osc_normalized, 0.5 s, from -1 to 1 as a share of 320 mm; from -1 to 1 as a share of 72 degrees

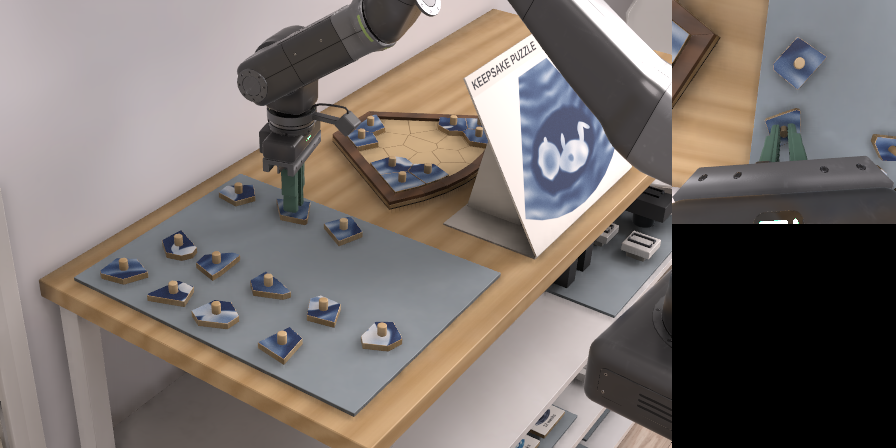R 687 68 29, 0 0 -100, -37 93 0, 11. Base. Camera -273 1090 874, 55 -64 -53, -76 -65 1

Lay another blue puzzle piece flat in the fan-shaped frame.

[0.013, -0.068, 0.102, 0.000, 0.000, 0.004, 1.00, 0.000, 0.000, 0.000]
